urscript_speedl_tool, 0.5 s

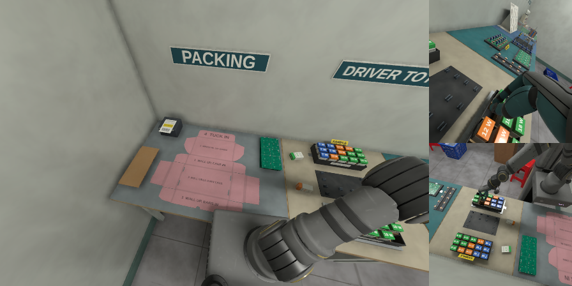R 672 615 179, 5 96 29, 98 1 -19, 0, tips 13 32 105, 14 44 106, 5 37 62. Base. Camera 753, 0 78 62, 100 0 0

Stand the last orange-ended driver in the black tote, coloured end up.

speedl(in_tool([0.026, -0.122, 0.041, 0.17, -0.13, -0.65]), a=5)
rq_move(181)
set_thumb([0.000, -0.035, 0.000])
set_index([-0.002, 0.044, -0.001])
set_middle([0.000, 0.000, 0.000])
set_base([0.000, 0.000, 0.000])
